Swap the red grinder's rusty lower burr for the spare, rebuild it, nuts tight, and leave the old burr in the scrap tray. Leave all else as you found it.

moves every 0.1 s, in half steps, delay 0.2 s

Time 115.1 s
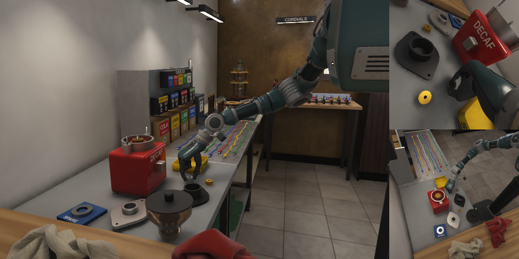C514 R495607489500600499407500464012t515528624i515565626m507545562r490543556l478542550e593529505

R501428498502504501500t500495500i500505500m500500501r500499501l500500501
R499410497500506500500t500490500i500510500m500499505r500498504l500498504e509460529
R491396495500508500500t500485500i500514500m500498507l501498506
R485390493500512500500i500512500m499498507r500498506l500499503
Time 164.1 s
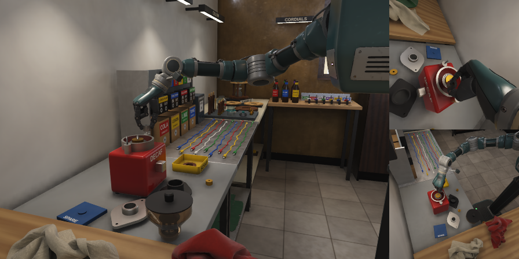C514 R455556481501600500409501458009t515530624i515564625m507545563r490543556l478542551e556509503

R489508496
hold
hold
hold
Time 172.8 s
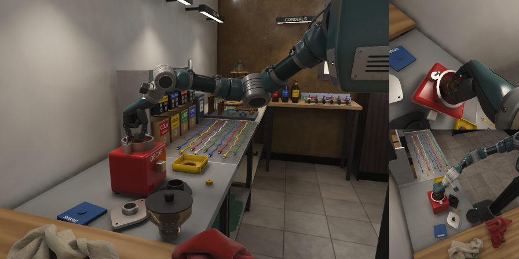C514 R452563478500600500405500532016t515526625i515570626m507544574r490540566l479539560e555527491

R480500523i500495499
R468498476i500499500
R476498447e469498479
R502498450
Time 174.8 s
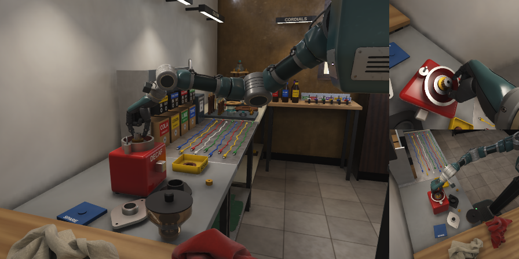C514 R449563484500600500406500533016t513525624i515568625m507544574r490540566l479539560e553525491

R524498472t506505500
R534498518t502503500
R526500547
R501500547t499500500
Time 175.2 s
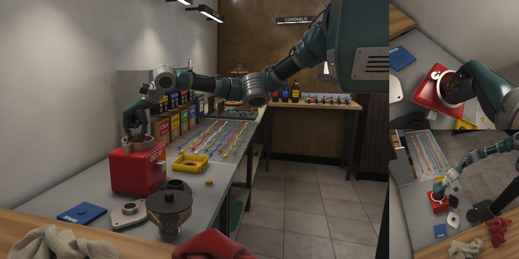C514 R452563478500600500405500532016t516526624i516569626m507544574r490540566l479539560e555526491

R480500523i499496499
R470498477
R476498447
R502498450t502501500
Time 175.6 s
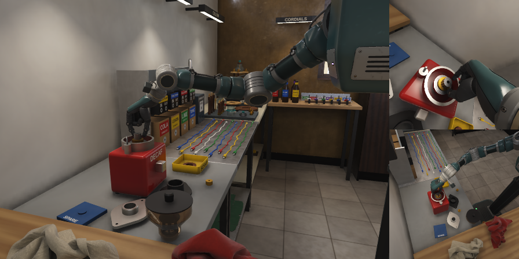C514 R449563484500600500406500533015t513525624i515568625m507544574r490540566l479539560e553525491

R523498470t506505500
R525500489
Rt500501500
hold
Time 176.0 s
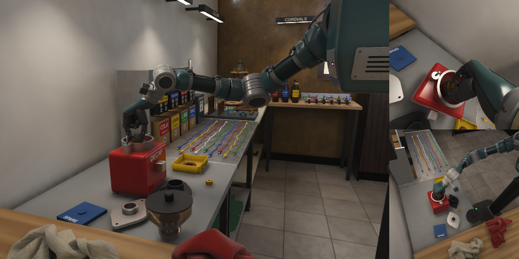C514 R451563477500600500406500533014t516526625i515568625m507544574r490540566l479539560e554527490

Rt499499500
R504498501
R511496525
R516496548
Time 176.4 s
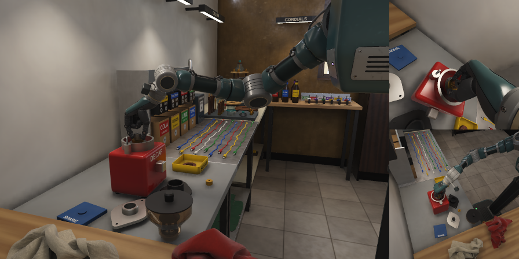C514 R451563477500600500406500533015t515526625i515568625m507544574r490540566l479539560e554527490

R500498549i500498500
R480500523
R468498476
R476498447
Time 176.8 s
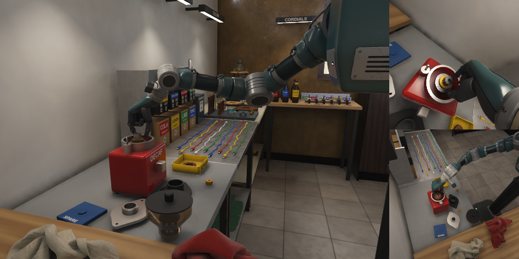C514 R451563485500600500406500533015t515526625i515568625m507544574r490540566l479539560e555525492

R502498450t502501500
R524498472t506505499
R534500518e530498525
R526500547t501501500
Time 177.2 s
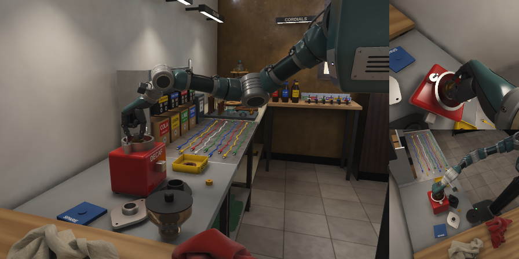C514 R449563477500600500405500533016t514524625i515568625m507544574r490540566l479539560e552526489

R501500547
R480500521t499500500
R470496477
R477498448
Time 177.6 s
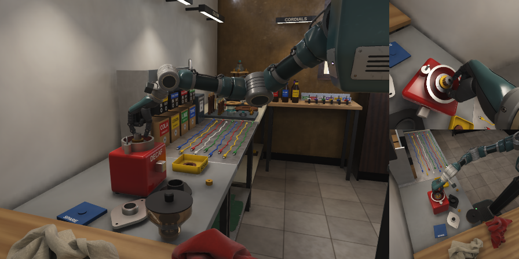C514 R451563485500600500406500533015t516526624i515568625m507544574r490540566l479539560e555525492

R502498450
R524498474t506505500
R532500517
R526500547t501500500
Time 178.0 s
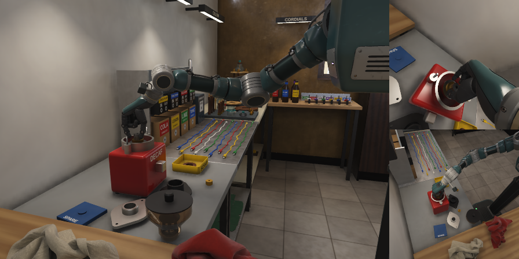C514 R450563477500600500405500533015t515525624i515568625m507544574r490540566l479539560e553526490

R502500545
R480500523t499499500
R468498476
R476498447
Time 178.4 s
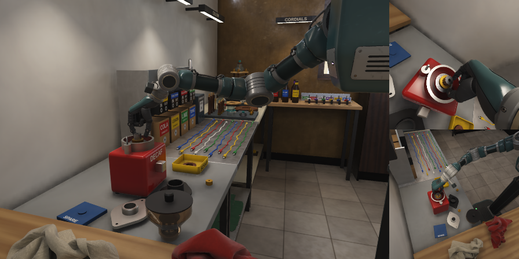C514 R451563485500600500406500533015t516526624i515568625m507544574r490540566l479539560e555525492

R502498450
R525498470t508505500
R535500516e530500525
R526500547t501501500
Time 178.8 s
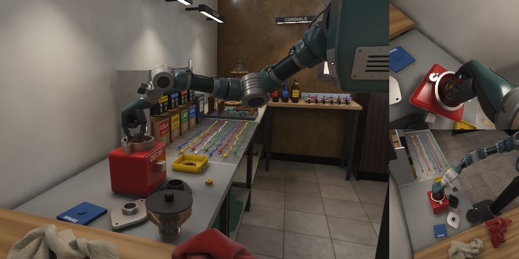C514 R450563477500600500405500533016t515525624i515568625m507544574r490540566l479539560e553527489

R501498547t499500500
R480500527t499500500
R469496479
R476498447
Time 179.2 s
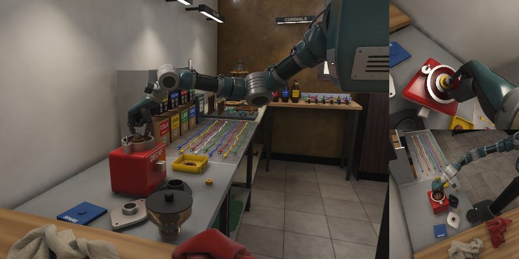C514 R452563485500600500406500533015t515526624i515568625m507544574r490540566l479539560e556525493

R503498448
R524498468t509504500
R533498515
R526500547t501501500
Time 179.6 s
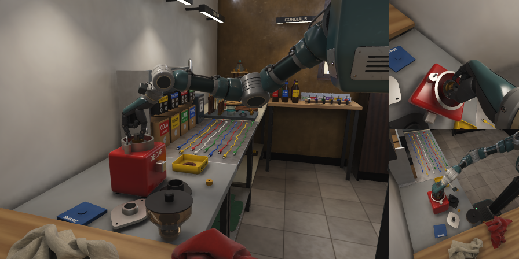C514 R450563477500600500405500533016t515525624i515568625m507544574r490540566l479539560e553526490

R508500539i499499500
R494500517t499500500
R486498487
R488502479500496500500
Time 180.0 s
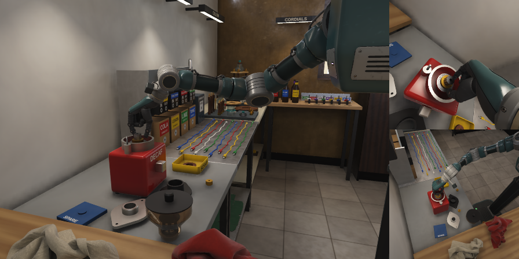C514 R452563484500600500406500533015t516526624i515568626m507544574r490540566l479539560e556526492

R495502484500476500500
R500500494500454500500
R502498501502442501500
R502498501502444501500
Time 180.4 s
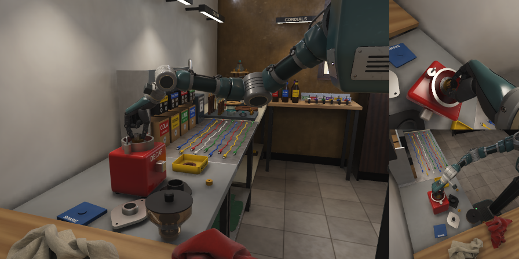C514 R450564481500600500402500522015t515526624i515568626m507544574r490540566l479539560e555526491

R501498496500464500500
hold
R501498496
hold
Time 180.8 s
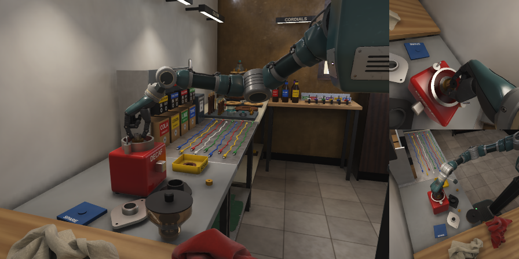C514 R450564481501600500401501490015t515526624i515568626m507544574r490540566l479539560e555523494

Rt500502500i500496500
Rt500504500i501494500
Ri501493500
Rt499500500i500497499
Rt501506498i501492497m500500499r500500499l500500499
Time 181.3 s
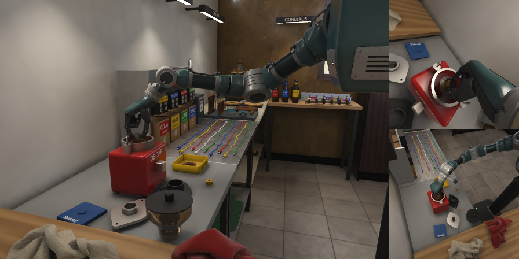C514 R450564481500600500401500490012t515527624i515566626m507544574r490540566l479539560e555523494

Rt501513496i502486495m500500497r500500497l500500497
Rt502517495i503482494l501500497
Rm500500497r500500497
Rm500500497r500500497l501501497
Rm500500497
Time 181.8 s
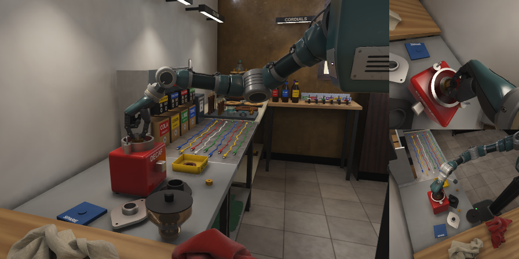C514 R450564481501600500401501490010t515529624i515563625m507544572r490540563l479539557e555523494

Rm500500497r500500497l500500498
Rm500500497r500501497l500500498
hold
R503498499500518500500m500500497r500501497l500501498
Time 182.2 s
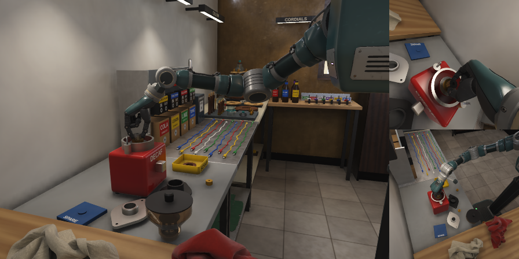C514 R450564481500600500401500490010t515529624i516563625m507544569r490540561l479540555e555523494

R503498499500548500500
R503498499500570500500t503516496m500500497r500501498
R503498499500580500500t505516496m500501498l500501499e483514475
R502498494500580500500
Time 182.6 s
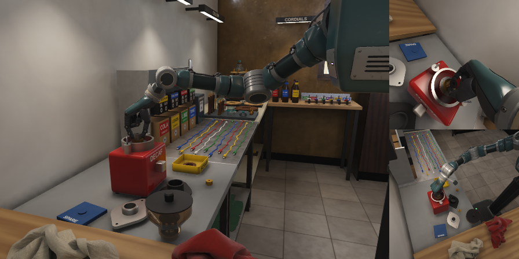C514 R450564481500600500401500512010t512529624i516563625m507544565r490541557l479540552e555525492

R502498494500580500500t508515496i502484495m500501499r499501499l500501499
R500498494501564498500
R502498494503534499500
R501498496t510516495i502485495r500501500
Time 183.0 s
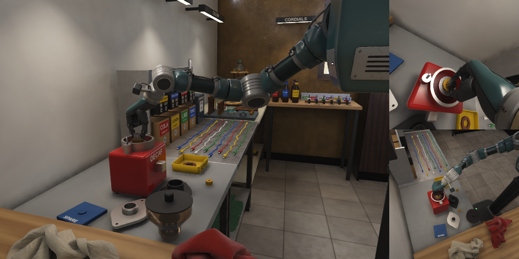C514 R451564482500600499419500558009t510529624i516562625m507545563r490542556l478541551e551527487

hold
hold
Rt505508498i500492498
R501496496t499500500i499500500r500499500
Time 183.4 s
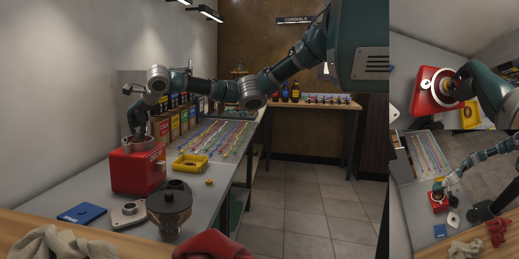C514 R451564481500600500428500569009t511529624i516562625m507545563r490543556l478542551e549528484

Rt500499500i500501500
R503492499t500498500i500501500
R503476499t500498500i500501500
R503458492500498500500t500497500i500502500
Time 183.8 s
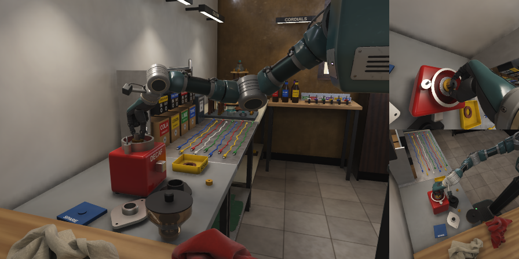C514 R450563481500600500428500569012t510528624i516565626m507545563r490542556l478542551e548528484

R503448465500490500500t502492500i500509499m500499504r500500503l500499503
R503452434500480500500t503487500i500514499m500499506r500499504
R504468406500476500500t503484501i499517500m499500506r500497505l501498506
R507488393500476500500t502487500i499514500m499500506r500499506e484504478
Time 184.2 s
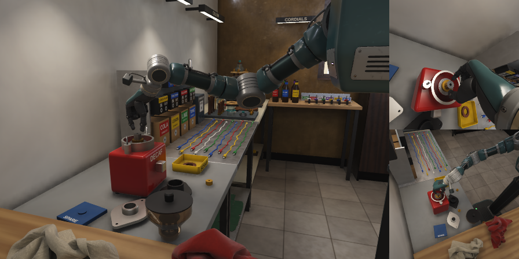C514 R451554475500600500423500564024t512520624i516573625m507544566r490542559l478541553e547526484

R507502386500476500500t502492500m500500505l500500503e482508471
R506514390500478500500m500499504r500501503l500500502e482512466
R506534396500480500500r500500502l500500502
R505554405500480500500m500500501
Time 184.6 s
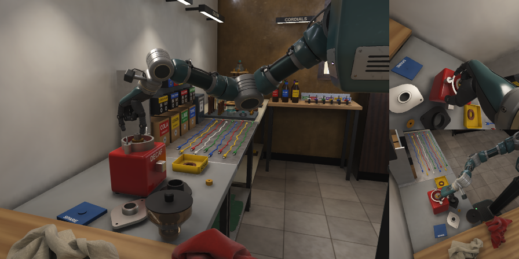C514 R451553455500600500414500552043t514508624i515586625m506544572r490541564l478540557e544527480

R505574422500482500500
R504588438500486500500r500500501
R504600457500490500500
R502604469500490500500
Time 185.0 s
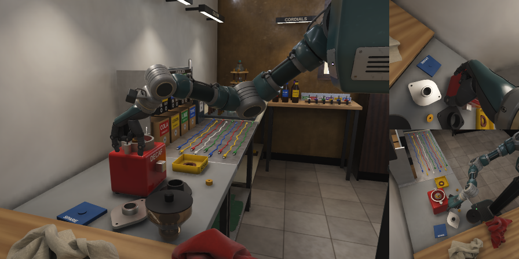C514 R452566437500600500408500540044t515507624i515587625m506544574r490540566l478539559e543532473

R503600480500492500500e515522482
R502590488e511516485
R500570494499498502500
R501548496
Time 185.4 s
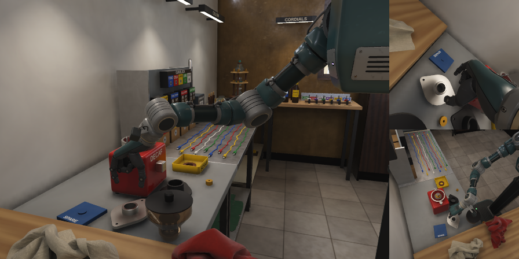C514 R453589431501600500406500534044t515507624i515587625m506544574r490540566l478539559e547539466

R501522496500498500500
hold
R501498498
hold
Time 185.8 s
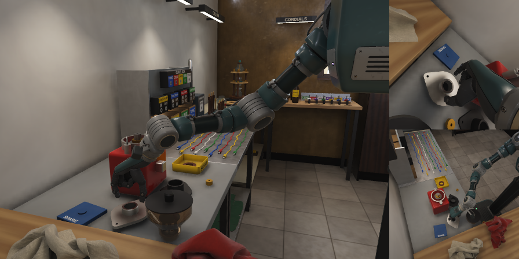C514 R453596431501600500405501533044t515507624i515587625m506544574r490540566l478539559e548541465

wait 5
R501518498499502502500t500506500i500494500
R501536498
R503542499500502500500i500494500
R503532499t500504500i500495500
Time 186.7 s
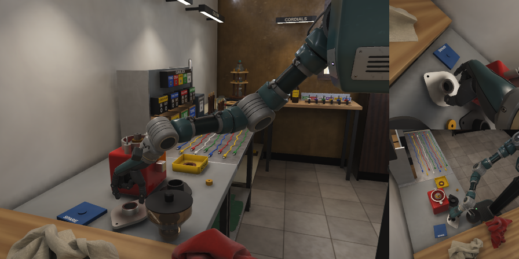C514 R452598431500600500406500533039t515509624i515584625m506544574r490540566l478539559e548541464

R501518498t500503500i500495500
Rt500504500i500495500
Rt500504500i500495500
Rt500504500i500496500
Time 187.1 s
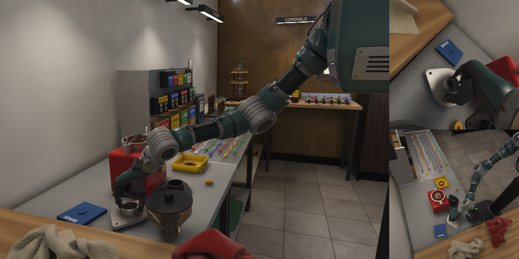C514 R453604431500600500406500534030t515515624i515577625m506544574r490540566l478539559e548542462

Rt500504500i500501500
Rt500499500i500501500
Rt500505499i501493499r500500499
Rt501512498i502486498m500500497r500500497l501500498
Rt501517497i502482496
Rm500500497r500500497l501501497
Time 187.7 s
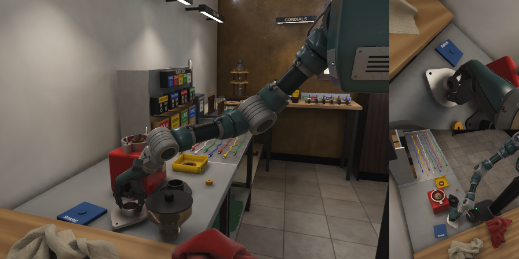C514 R452604431500600500406500534026t515519624i515574625m506544573r490540565l478539559e548542462

Rt501517497i502483496m500500497r500500497
Rm500500497r500500497l500500498
Rm500500497r500500497l500500498
Rm500500497r500500497l500500498
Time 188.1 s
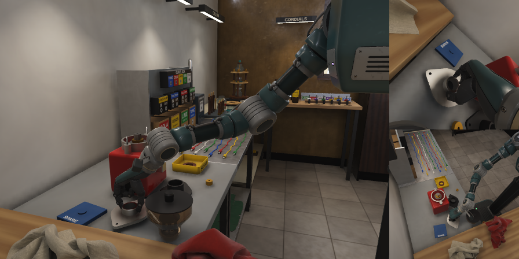C514 R452604431500600500406500534025t515519624i515573625m506544569r490540562l479540556e548542462

R501496498
R503476499m500500497r500501497l500501498
R503450499
R501422498
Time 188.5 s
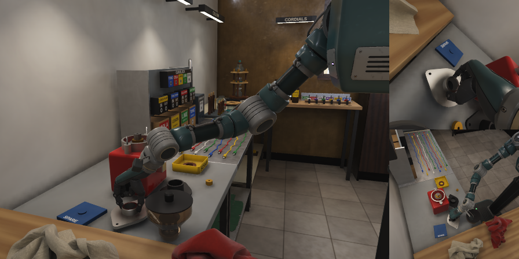C514 R453604431500600500406500534025t515519624i516573625m506544566r490540559l479540554e548542462

R500402500m500501498r500501499l500501498e487478525
R501392503e482472528
R501390504e481470525
R502390507t502517497r499501499e478468522
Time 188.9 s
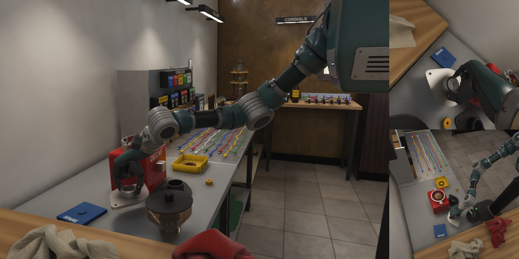C514 R453587431500600500406500534025t515519624i516573625m506545563r490542557l478542551e548540466

R501388509e476466521
R502388513e477462520
R500390519e477460520
R499394527e477458524
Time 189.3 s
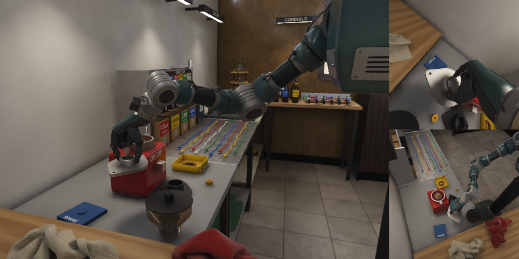C514 R453561434500600500406500534025t516519624i516573625m506545563r490542556l478542551e542532472

R500400538e480458527
R498412556e491460533
R496432575e503464541
R495468589
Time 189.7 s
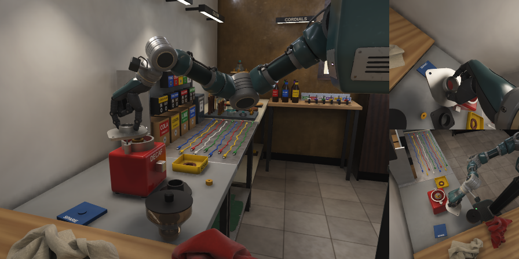C514 R452541442500600500406500534025t516519624i516573625m506545563r490542556l478542551e539523478

R495502597
R496528600
R495536597501498503500
R495536591
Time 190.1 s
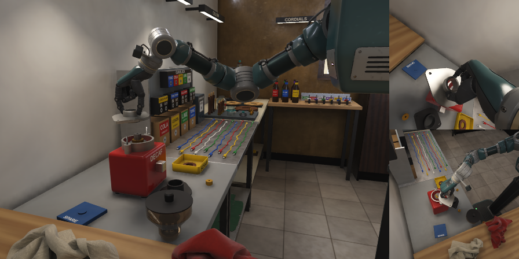C514 R451539460500600500406500534025t516519624i516573625m506545563r490542556l478542551e542520485

R496532581
R497522560500500500500
R498514537
R501504517
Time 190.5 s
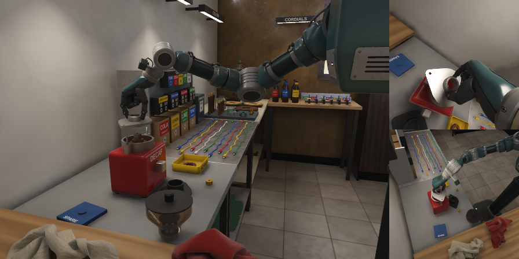C514 R450547480500600500406500533025t516519624i516573625m506545563r490543556l478542551e550521492

hold
R501496496
hold
hold
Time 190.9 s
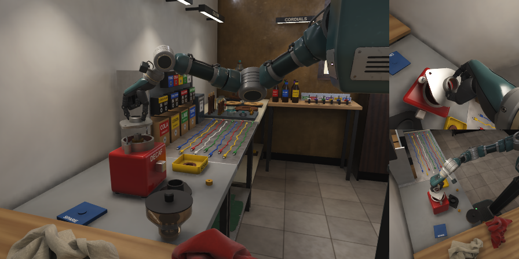C514 R449548483500600500406500533025t516519624i516573625m506545563r490542556l478542551e551521492

hold
hold
hold
R504506493
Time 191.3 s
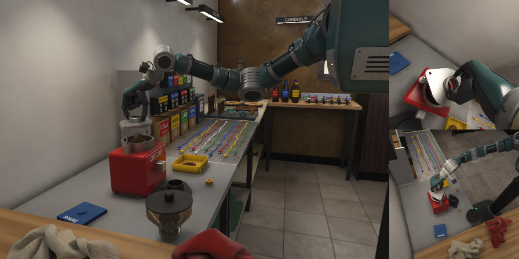C514 R449548483500600500406500533025t516519624i516573625m506545563r490543556l478542551e551521492

R506516489500498500500
R506522489
R505518491
R503508492501500498500
hold
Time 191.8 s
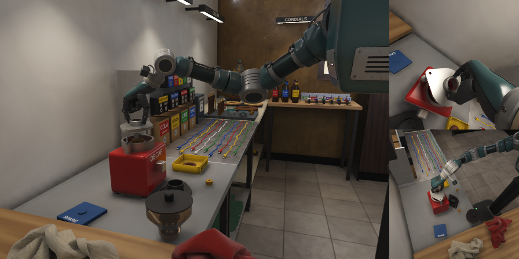C514 R450552481500600500405500532025t516519624i516573625m506545563r490542556l478542551e552523492

R501496498
hold
hold
hold
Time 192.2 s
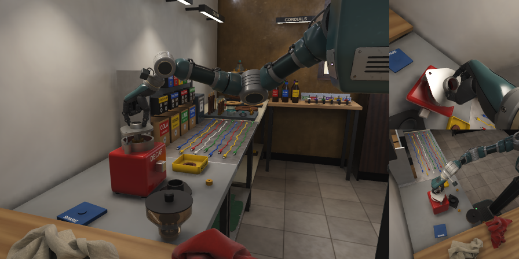C514 R450553481501600500405501532025t516519624i516573625m506545563r490542556l478542551e552523491

R501498496
R501502496
R501506496
R503508499
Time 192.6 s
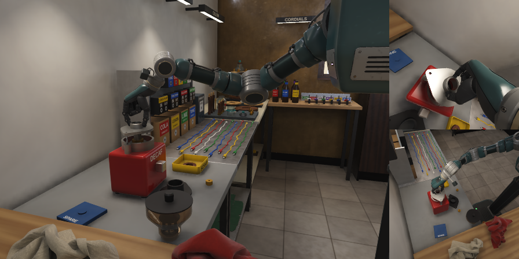C514 R450553481501600500405501532025t516519624i516573625m506545563r490542556l478542551e552524491

R503508499
R503508497e503498503
R501506496
R501506498
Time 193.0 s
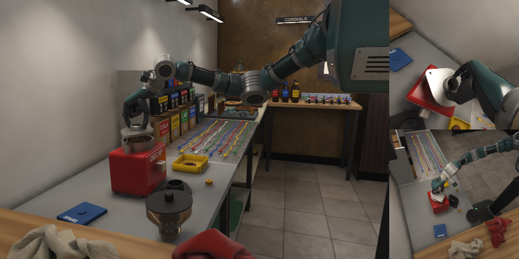C514 R450556481501600500405501532025t516519624i516573625m506545563r490543556l478542551e553524491

R501508498
R501508496
R501506496
R501506496
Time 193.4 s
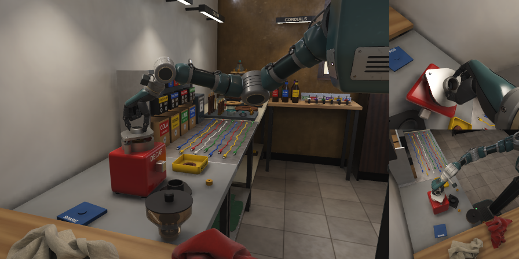C514 R450558481501600500405501532025t516519624i516573625m506545563r490543556l478542551e553524491

R503508499
R503508499
R501508498
R501508496
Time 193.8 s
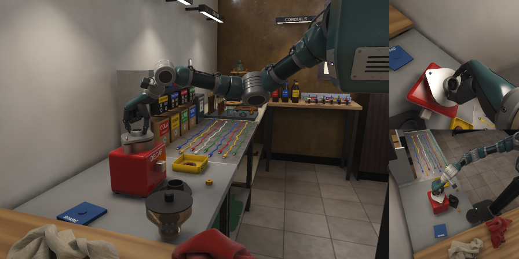C514 R450560481501600500405501532025t516519624i516573625m506545563r490542556l478542551e553525491

R501506496
hold
R503504497500500500500
R501498498
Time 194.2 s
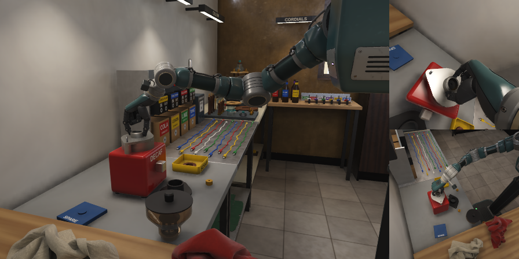C514 R450561481500600500405500532025t516519624i516573625m506545563r490543556l478542551e553526491

R503498499
hold
hold
hold
